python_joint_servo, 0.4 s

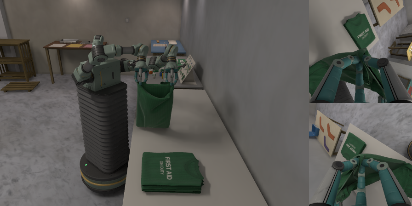R joints 132 5 -109 79 144 -129 -22, 558 -90 448, 40 -47 -79, -51 60 -62, 2, tips 0 -9 146, 5 7 145, -6 7 145. L joints 102 7 -49 41 111 -109 -162, 712 41 449, 39 -47 -79, 51 -60 62, 2, tips 0 9 146, 5 -8 145, -6 -7 145. Torso joints 371. Base. Camera 1497 -1073 983, -57 69 -44, 76 65 2
right.servo_j([2.298, 0.094, -1.901, 1.377, 2.519, -2.247, -0.383])
right.gripper.move(0.002)
right.move_thumb(0.000, -0.009, 0.146)
right.move_index(0.005, 0.007, 0.145)
right.move_middle(-0.006, 0.007, 0.145)
left.servo_j([1.775, 0.130, -0.858, 0.712, 1.933, -1.897, -2.831])
left.gripper.move(0.002)
left.move_thumb(0.000, 0.009, 0.146)
left.move_index(0.005, -0.008, 0.145)
left.move_middle(-0.006, -0.007, 0.145)
torso.move(0.371)
base.move(0.000, 0.000, 0.000)

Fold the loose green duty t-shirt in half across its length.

right.servo_j([2.262, 0.114, -1.902, 1.434, 2.475, -2.207, -0.355])
right.gripper.move(0.000)
right.move_thumb(0.000, 0.005, 0.138)
right.move_index(0.000, 0.000, 0.141)
right.move_middle(-0.001, 0.000, 0.141)
left.servo_j([1.724, 0.143, -0.866, 0.768, 1.911, -1.877, -2.820])
left.gripper.move(0.000)
left.move_thumb(0.000, -0.006, 0.137)
left.move_index(0.000, -0.001, 0.141)
left.move_middle(0.000, -0.001, 0.141)
